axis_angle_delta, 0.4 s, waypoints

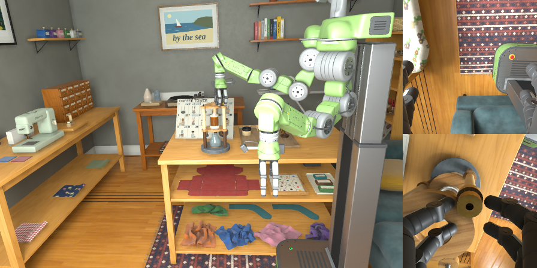R 548 -364 309, 0 0 -100, -36 93 0, 34, tips 18 -25 147, 18 25 146, -18 25 146, -18 -24 146. L 326 475 218, 1 0 -100, 0 -100 0, 126, tips 18 74 147, 18 -74 147, -18 -74 147, -18 74 147. Base. Camera 394 1386 685, 15 -94 -31, -99 -14 -5

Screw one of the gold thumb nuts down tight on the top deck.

right position: -1.2 1.2 0.1; rotation: 0.00 0.00 1.00 54.3; gripper: 3.3; index: 0.0 0.0 0.0; middle: 0.0 0.0 0.0; ring: 0.0 0.0 0.0
left position: 0.0 0.0 0.0
